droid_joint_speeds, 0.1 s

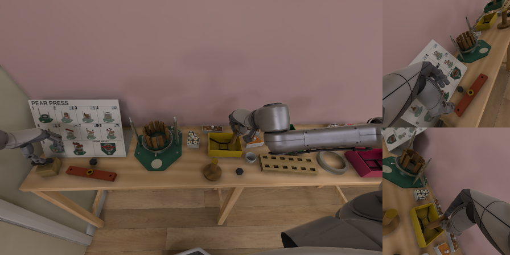R joints 32 81 -65 136 16 -57 66, 521 -321 1063, 11 -15 -98, 95 29 6, 0, tips 17 40 134, 18 61 135, 7 48 68, -11 46 60. L joints 53 83 -73 107 94 -31 -13, 607 401 1058, 0 0 -100, -72 70 0, 48, tips 13 -18 134, 24 -83 136, 6 -83 135, -11 -84 131. Torso joints 902. Base. Head -15 48. Camera 131 -20 1599, 64 -17 -75, -26 -97 0

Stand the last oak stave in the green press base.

[0.42, -0.55, -0.11, -0.16, 0.26, -0.19, -0.41, 1.00, 0.000, 0.000, 0.000, 0.000, 0.000, 0.000, 0.000, 0.000, 0.000, 0.000, 0.000, 0.000, 0.00, 0.00, 0.00, 0.01, -0.01, 0.00, 0.01, 0.53, 0.000, 0.000, 0.000, 0.000, 0.000, 0.000, 0.000, 0.000, 0.000, 0.000, 0.000, 0.000, 0.000, 0.000, 0.000, 0.00, 0.00, 0.00]
